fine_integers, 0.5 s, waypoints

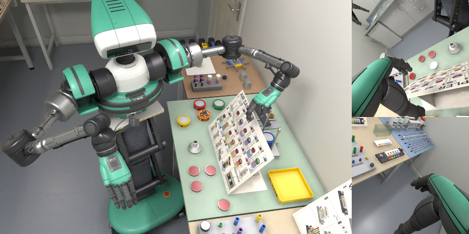R 475 -213 408, 0 0 -100, 100 0 0, 96, tips 15 -12 123, 21 106 124, 4 106 125, -13 107 122, -28 104 102. L 381 432 325, 13 0 -99, 9 100 1, 82, tips 15 2 124, 24 -95 125, 6 -95 125, -10 -40 66, -22 -39 60. Base. Camera 933 -311 1188, -59 35 -72, 50 87 2
47452,-21348,40781,-22209,-22192,45,9600,1494,-1204,12306,2111,10564,12424,395,10632,12533,-1254,10667,12163,-2813,10435,10223,38078,43237,32481,1357,30086,36,8230,1516,205,12432,2384,-9538,12528,642,-9513,12543,-1003,-4012,6582,-2152,-3886,5974,0,0,0

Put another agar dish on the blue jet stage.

47452,-21360,40782,-22209,-22191,37,9600,1492,-1200,12307,2112,10562,12425,393,10631,12533,-1256,10666,12164,-2814,10434,10224,39202,24526,28146,1348,30065,-118,8247,1524,163,12434,2379,-9584,12522,638,-9531,12544,-1006,-4019,6590,-2164,-3883,5943,4,4,0
